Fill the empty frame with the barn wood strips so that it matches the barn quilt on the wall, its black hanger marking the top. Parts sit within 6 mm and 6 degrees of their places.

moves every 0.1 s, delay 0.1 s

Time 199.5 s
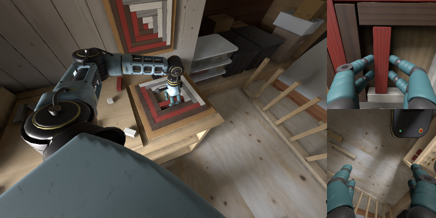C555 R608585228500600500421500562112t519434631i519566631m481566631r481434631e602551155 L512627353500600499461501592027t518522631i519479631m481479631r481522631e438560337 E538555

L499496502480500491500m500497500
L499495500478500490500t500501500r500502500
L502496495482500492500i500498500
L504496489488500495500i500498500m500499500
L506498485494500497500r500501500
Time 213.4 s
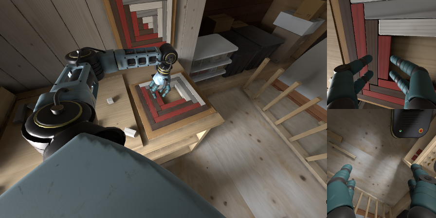C555 R608585228500600500421500562112t519434631i519566631m481566631r481434631e602551155 L493617359483598493590518540034t518525631i519475632m481475631r481526631e431559335 E538555

L499487498506500485500
L499490499504500489500
L499493499503500492500
L499495499502500495500
hold
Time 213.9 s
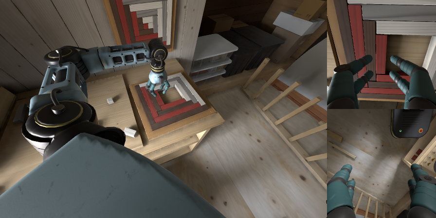C555 R609585228500600500421500562112t519434631i519566631m481566631r481434631e602551155 L493613359499600500592501540034t518525631i519475632m481475631r481526631e423556331 E538555

hold
hold
B499501501
B493505505
B481512514
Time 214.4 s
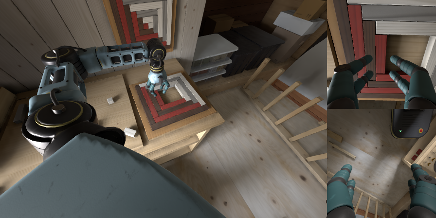C555 R608585228500600500421500562112t519434631i519566631m481566631r481434631e601551154 L493613359500600500592500540034t518525631i519475632m481475631r481526631e421556331 E538555

B467519524
B456526532
L495499499 B450530536
B449531538
B453528536
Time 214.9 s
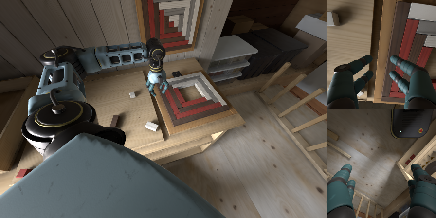C555 R608585227500600500421500562112t519434631i519566631m481566631r481434631e602552154 L493613359500600500592500540034t518525631i519475632m481475631r481526631e423556331 E538555

B461523530
B472517520
B486509510
hold
hold
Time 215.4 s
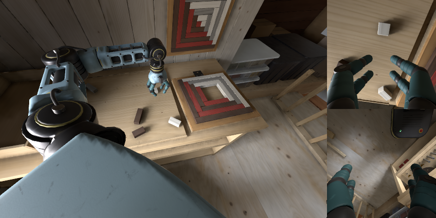C555 R609585228500600500421500562112t519434631i519566631m481566631r481434631e603551155 L494613360501600500592499540034t518525631i519475632m481475631r481526631e424556331 E538555

hold
hold
hold
hold
hold
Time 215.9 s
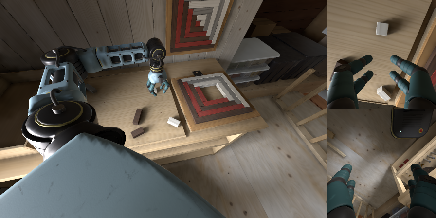C555 R608585228500600500421500562112t519434631i519566631m481566631r481434631e602551155 L493613359500600500592500540034t518525631i519475632m481475631r481526631e422556331 E538555

hold
hold
hold
L490499500
L481500502
